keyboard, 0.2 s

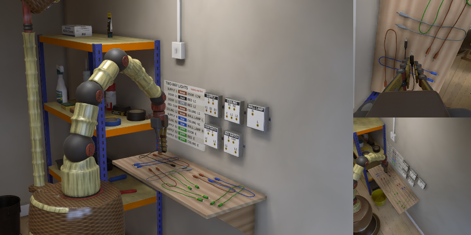R -84 760 2389, 5 100 -2, -61 1 -79, 10. Base. Camera 854, 0 24 97, 100 0 0

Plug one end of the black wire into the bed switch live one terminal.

> a19 r40 w28 k1 q9 l1 x10
